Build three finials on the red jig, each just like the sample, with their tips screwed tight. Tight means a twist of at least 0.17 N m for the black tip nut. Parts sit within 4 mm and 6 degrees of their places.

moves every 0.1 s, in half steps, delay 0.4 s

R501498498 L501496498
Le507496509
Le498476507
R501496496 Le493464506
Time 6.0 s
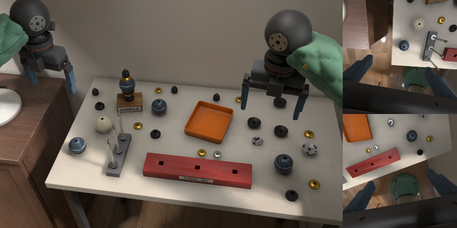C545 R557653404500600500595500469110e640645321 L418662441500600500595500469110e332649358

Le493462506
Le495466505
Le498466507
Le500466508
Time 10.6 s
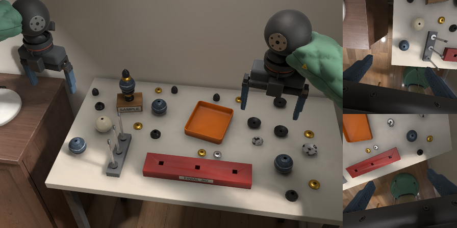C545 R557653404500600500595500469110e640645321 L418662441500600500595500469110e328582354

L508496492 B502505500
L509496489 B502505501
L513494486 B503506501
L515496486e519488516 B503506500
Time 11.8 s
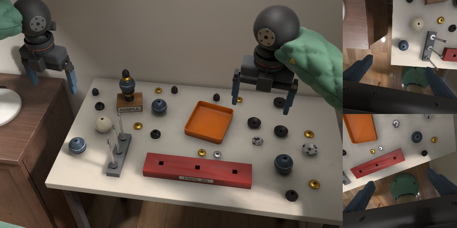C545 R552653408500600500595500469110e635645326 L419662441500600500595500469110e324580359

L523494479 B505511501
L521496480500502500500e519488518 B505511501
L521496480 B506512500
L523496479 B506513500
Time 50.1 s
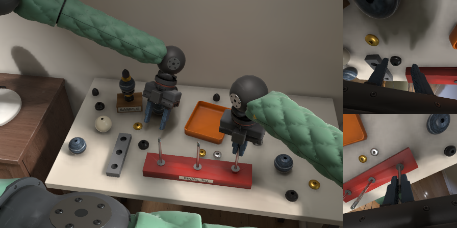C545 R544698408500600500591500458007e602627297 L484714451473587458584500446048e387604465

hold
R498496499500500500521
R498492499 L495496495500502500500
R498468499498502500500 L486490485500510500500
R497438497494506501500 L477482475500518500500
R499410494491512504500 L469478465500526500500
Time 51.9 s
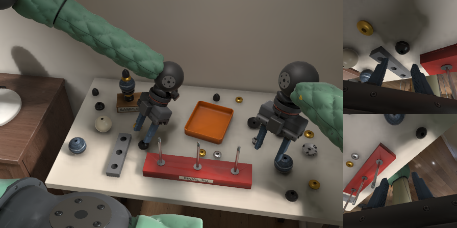C545 R563690399477595477572501431049e602623288 L474714440458586472556500417048e389599464

R537546483494512508500
R519522487497508505500
R505504495
hold
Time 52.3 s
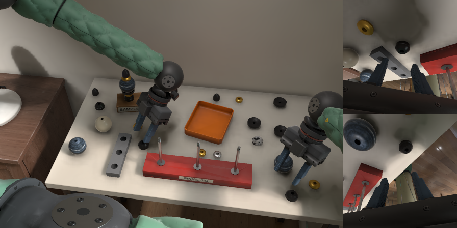C545 R576707393464589472562500421049e602625285 L474714439458587472556500417048e388599465

hold
L498520500
L498542500
L498548500
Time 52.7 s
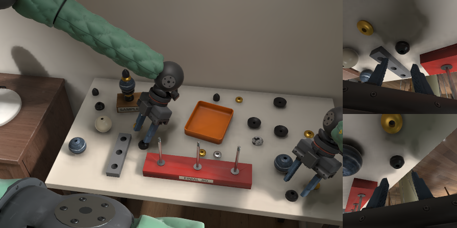C545 R582714390458586472557500418049e602626285 L474714439458586472556500417048e388599465

L498540500e520538497
L496526499e514524497
Re502506516 L495514497e514518497
hold
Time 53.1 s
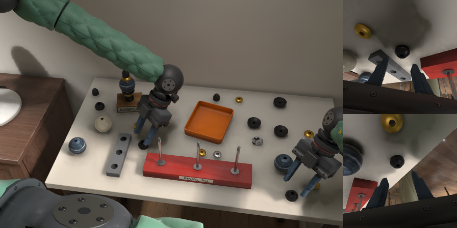C545 R582714390459587472557500418049e602626285 L474717440458586472556500417048e389603465

hold
L498498500500498498475
hold
L498498499500500500500
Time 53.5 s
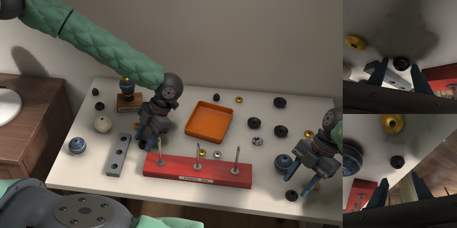C545 R582714390459586472557500418049e602626285 L473725440458586472556500417048e391607465

hold
hold
L498498499
hold
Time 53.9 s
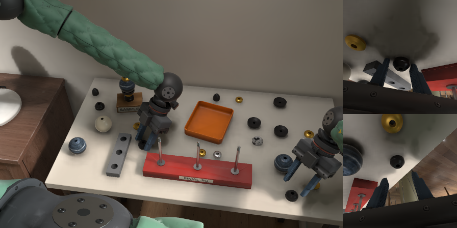C545 R582714390459587472557500418049e602625285 L474725440459587471557500418033e390607465

hold
L499472496500496500500
L504446493500490500500
L511432485500480500500e496472499
L517436477500470500500e498476499
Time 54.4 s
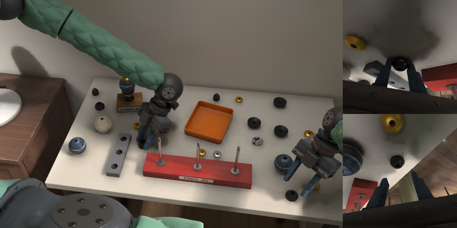C545 R582714390459587472557500418049e602625285 L474725440459587472557500418033e390607465

L518442475500466500500e498480499
L520446474500462500500
L521446476500462500500
L520448474500464500500
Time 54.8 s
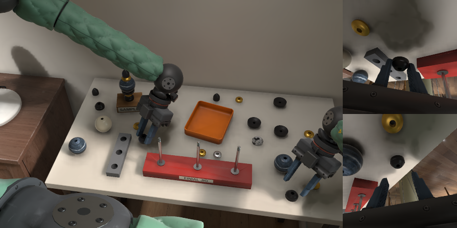C545 R582714390459587472557500418049e602625285 L475716438461587469563500422033e388602465

L520446474500464498500
L520446474500464498500e496484499
L521448476498464499500e495478497
L521448476500464500500
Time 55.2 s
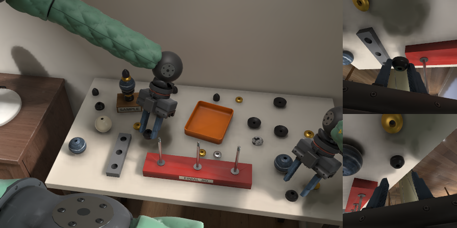C545 R582714390459587472557500418049e602625285 L480704433471587459583501444033e385596465

L521446476500462500500
L521448476500464500500
L518456481500470498500
L513466484500476498500
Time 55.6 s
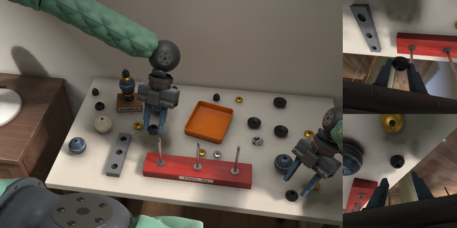C545 R582714390459587472557500418049e602625285 L485694428484587453594500467033e381589465

L506482490500486500500
L499496496
L497506497
hold
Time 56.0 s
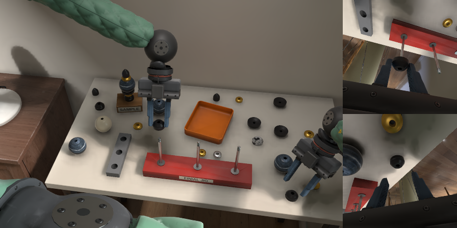C545 R582714390459587472557500418049e602625285 L490684424495587451600500491033e378582464

L497502497
Le512506499
hold
hold
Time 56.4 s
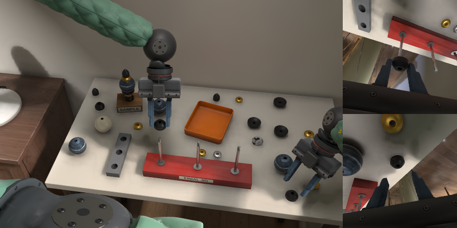C545 R582714390459587472557500418049e602625285 L490684423497587450600500495033e377581464

hold
hold
L495500487
L494500475
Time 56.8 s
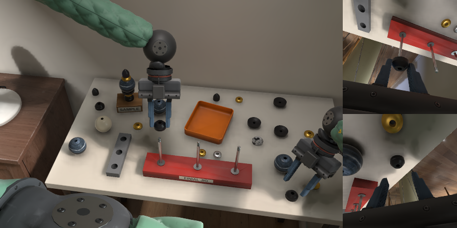C545 R582714390459587472557500418049e602625285 L490684423497587450600500495033e378581464

L495502470
L497504472
L497506478
L497506486
L497504495
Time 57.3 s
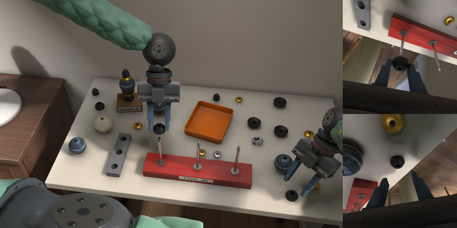C545 R582714390459587472557500418049e602625285 L490685419497587451600500495033e378581464

L498506499
L498506500e515514500
L498506499e515514500
L498506499e513516501
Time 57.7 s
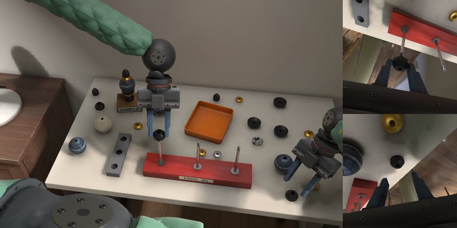C545 R582714390459587472557500418049e602625285 L490687416497587450600500495033e379581463

L498508499e513516501
hold
hold
hold
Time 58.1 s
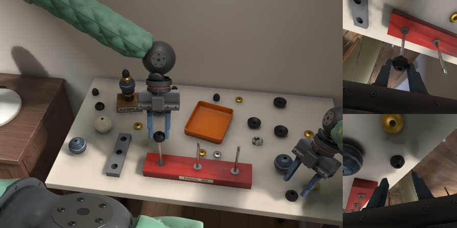C545 R582714390459587472557500418049e602625285 L490689416497587450600500495033e380582464

R498518499 L498520499
R498540499 L498544499
R498548499 L498562499e524556506
R498540500 L498566499e526552504
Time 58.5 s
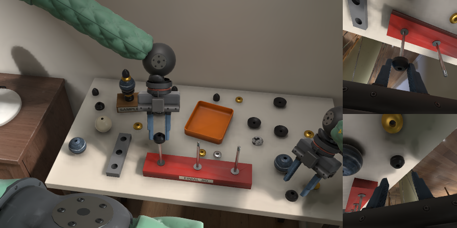C545 R582714390459587472557500418049e602625285 L490690416497587450600500495033e380583464

R498524500 L498570499e524556504
R498512499500500500475 L498566499e525554502
L495556497e523548501
L498544499e522540499
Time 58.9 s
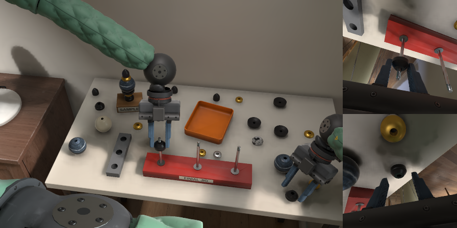C545 R582722390458586472557500418049e602627287 L490700416497587450600501495033e382588464

L498526500
L498514499
hold
hold
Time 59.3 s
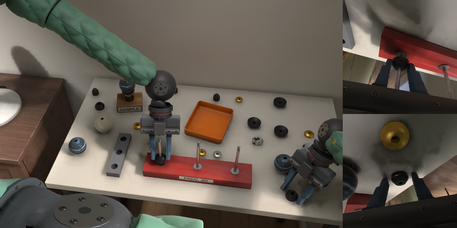C545 R582725391458586471557500418037e602628288 L490714416497587450600500495033e386597465

L498500499500500500516
hold
hold
R498496499
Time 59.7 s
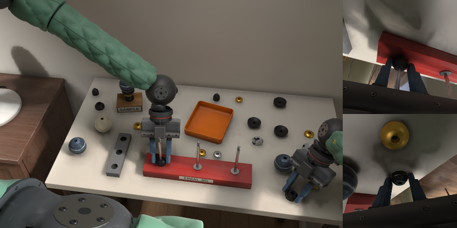C545 R582725391458586472557500418034e602628288 L490717416497587450600500495033e387599465

R498492499 L496492501
R492470502500498498500 L496476517500504498500
R485444506500496498500 L495456536500512498500
R462424520500488500500 L480436552500522500500e488482501
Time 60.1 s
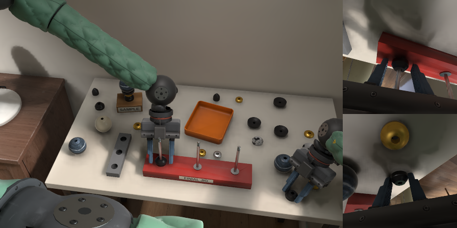C545 R582725391458586472557500418034e602628288 L490717416497587450600500495049e387600465

R443422535500482500500 L466428552500528500500e484472500
R430422542500478500500 L446432538500534500500
R429424544500478500500 L428448518500536502500
R430426542500478502500 L417462496500536502500e470480503
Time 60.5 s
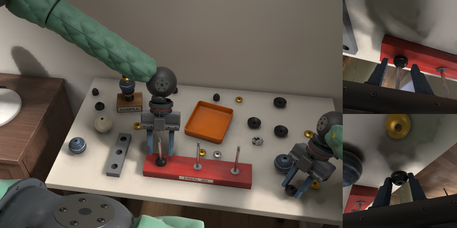C545 R581720391459587471558500418034e602627288 L489713420496587450600500491049e384598466

R428426543500478502500 L407472482500536500491e464478503
R430426542500478500500 L400480471500538500500e461478501
R428426543500478500500 L394484465500538500500e459486502
R437434538500480500500 L394484465500538502500e459480500
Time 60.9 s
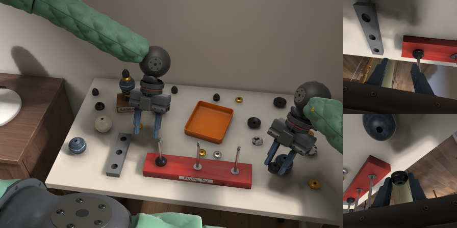C545 R566702401465587465571500429034e602628295 L477699428483587453594500465049e377591466

R450448531500484500500 L394486465500538502500e461482499
R471470516 L396486464500536502500e458480498
R489484505 L396484462500536502500e458482498
L396486464500538502500e458484498
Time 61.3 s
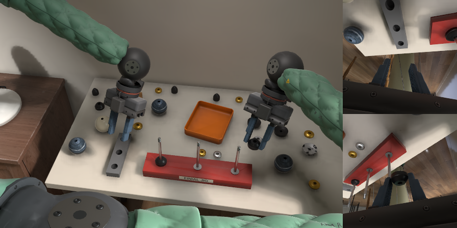C545 R552687410471587460581500441034e602629308 L456695422471587460581499442040e366584466

L399486466498536500500e458484496
L415488472498530500500
L435490479500522502500
R498502499 L462494487500512502500
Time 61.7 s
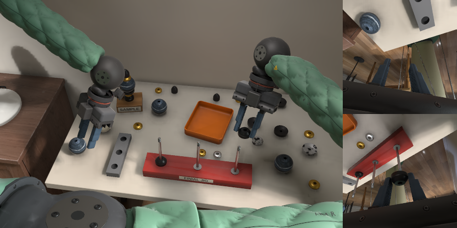C545 R547683413473587458584500446034e601630315 L438693416463587468566500424040e356578466

R498506499 L488498495500504500500
R500506498
R498502499
R497500497
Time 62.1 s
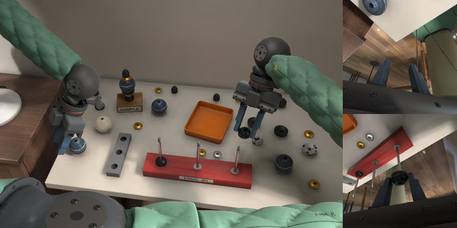C545 R547682413473587459584500445034e601629315 L419691410456587477546500411040e347574464

hold
hold
hold
R498498499
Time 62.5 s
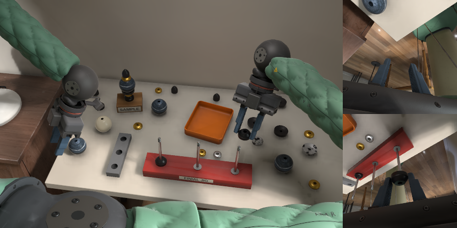C545 R547684413473587459584500445034e601630315 L419691410456587477545500411040e346574464

hold
hold
hold
R491496488
R484498479
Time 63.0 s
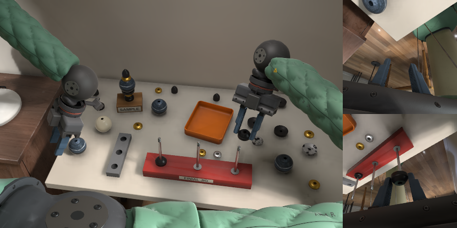C545 R547685413473587459584500445034e601630315 L419691410456587477545500411040e346574464

R482502476500498500500
R484504475
R487504483
R491504490
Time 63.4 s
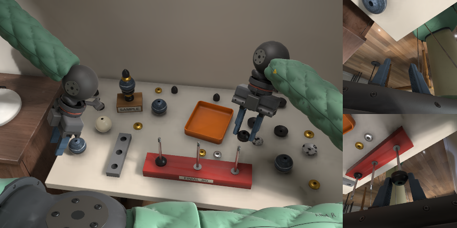C545 R546685411473587459584500445034e601630315 L419691410456587477545500411040e346574464

R495506495
R498506499
R498506499
R498506499
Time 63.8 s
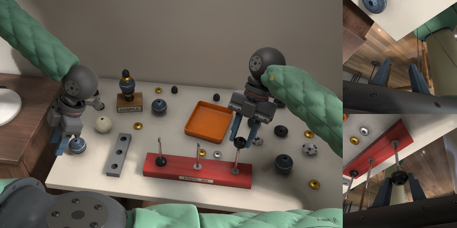C545 R544686408473587458584500446034e602630312 L419691410456587477545500411040e346574464

R498506499
R498506499
hold
hold
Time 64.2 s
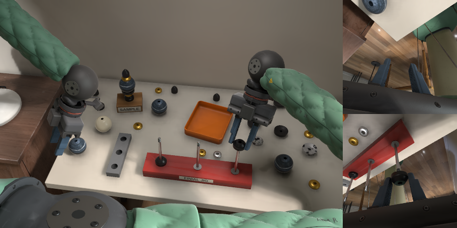C545 R543688407473587458584500446034e602630312 L419691410456587477546500411040e346574464

hold
R498520499
R498544499
R498562499
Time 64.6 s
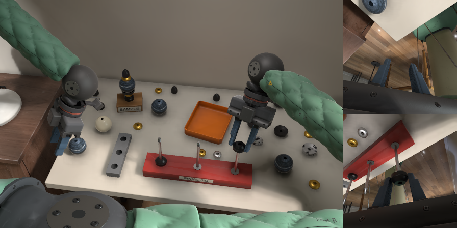C545 R543690407473587458584500446034e602631312 L419691410456587477545500411040e346574464

R498566499e495520520
R498568499
R498566499
R498558499
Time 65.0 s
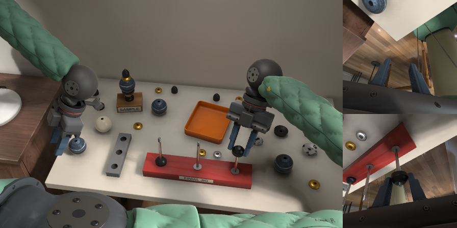C545 R543696407473587458584500446034e601633312 L419691410456587477546500411040e346574464

R498542499
R498524499
R498512499
hold
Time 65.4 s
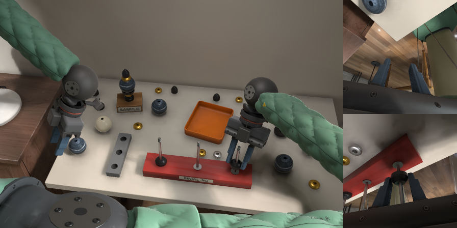C545 R543711407473586458584500446034e601636314 L419691410456587477545500411040e346574464

hold
R498498499500500500515
hold
hold
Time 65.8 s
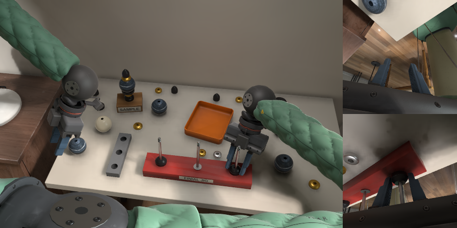C545 R543717407473587458584500446034e600639314 L419691410456587477545500411040e346574464

hold
R498492500
R504472509500498500500
R510448522500496500500
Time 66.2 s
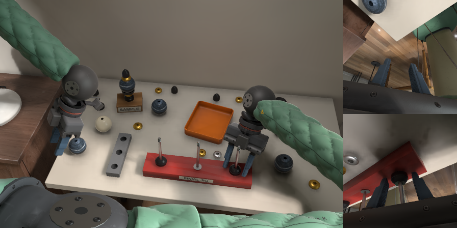C545 R543717407473587458584500446049e600639314 L419691410456587477545500411040e346574464

R508426539500492498500
R496418550500490498500e494490559
R474418560500486500500
R451430562500484500500
R431446561500482500500 L498496499
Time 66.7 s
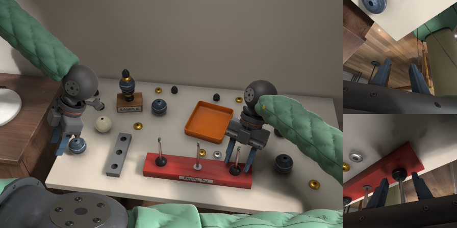C545 R545712410473587458585501447049e600638316 L419691410456587477546500411040e346574464

R419464555500484500500
R410476551500486500500e467510601
R405480550500484500500e465488608
R407480550500484500500e462484604
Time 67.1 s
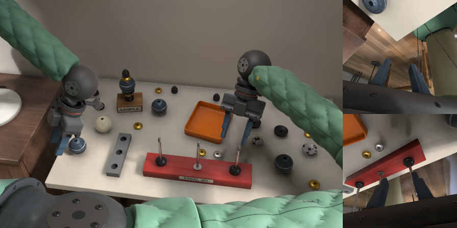C545 R540696422478587455590500456049e598636329 L419691410456587477546500411040e346574464

R405482550500486500500e455482608
R405482550500486500500e452478605
R403480551502484500500e446476606
R405482550502484500500e443466603
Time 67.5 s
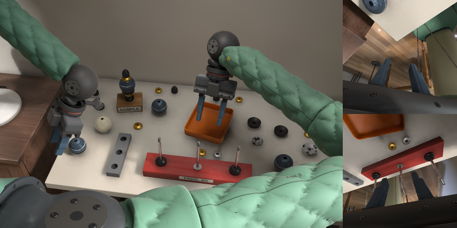C545 R523691433483587453594500466049e593636348 L419690410455587477545500411040e346573464

R407482548500486500500e440470597
R407480550500486500500e432482597
R405484550500484500500e424468599
R406482552502484500500e422464594
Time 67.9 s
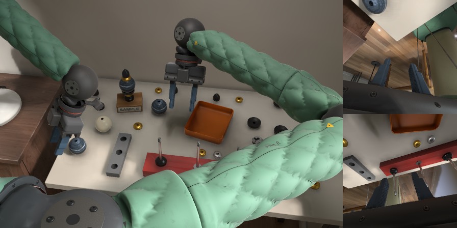C545 R506688443488586451597500476049e584631369 L419690410456587477545500411040e346573464

R403480551502486500500e415480591 L498498499
R407484548500486500500e414496583
R407480550500484502500e407468583 Le500504502
R407482550500484502500e402466580
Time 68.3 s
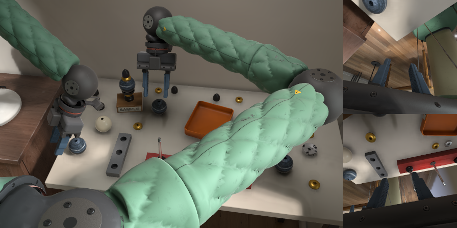C545 R484685455494586450599500488049e571624388 L419690410455587477545500411040e347573464

R407484550502486500500e401482574
R405488550502486500500
R407496550502484500500e389490567 Le497510503
R413518548500480500500e385482561
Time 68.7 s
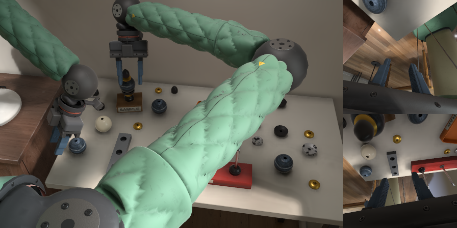C545 R464681466500586449600500499049e554617405 L419690410456587477545500411040e347573464

R426544541502480500500e392504554
R445574528502480500500
R469592516502482501500
R489602507500484502500
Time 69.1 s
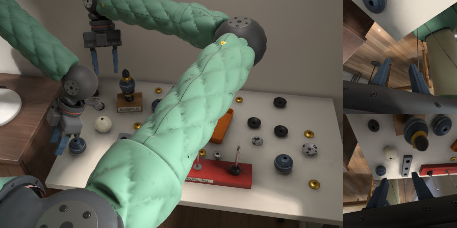C545 R445680477505586450599500510049e534613419 L418690410456587477545500411040e347573464

R500602500500486500500
R501586498502488500500
R501562498502490500500e471538507
R501532498
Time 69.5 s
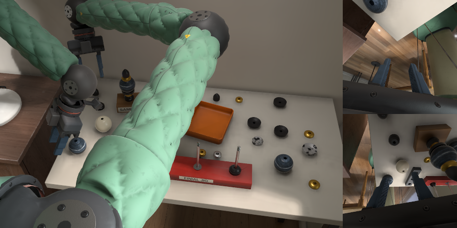C545 R433693484512586451597500524049e517617427 L418691410456587477545500411040e347573464

hold
hold
hold
R501496498
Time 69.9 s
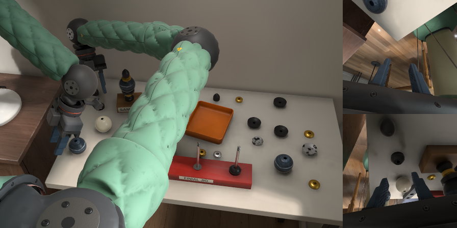C545 R433712485517586452594500533049e512626428 L418691410456587477545500411040e347573464

hold
R501496498
R503496497
hold
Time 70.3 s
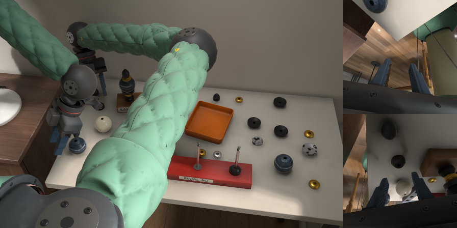C545 R433714485517586453594500534049e512627428 L418691410456587477546500411040e347573464

R503498495
hold
hold
R502518500
R502540500
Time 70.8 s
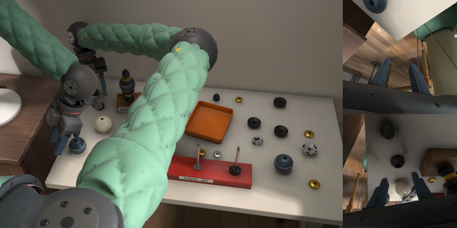C545 R433713485517586453594500534049e512627428 L418691410456587477546500411040e347573464

R501550498
R501542498
R503526497
R503512497
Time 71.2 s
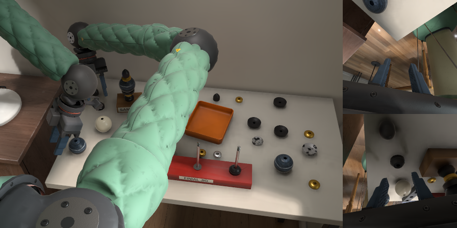C545 R433715485517586453594500534049e512628428 L418690410456587477545500411040e347573464

R501502498
hold
R500496498500500500475
hold
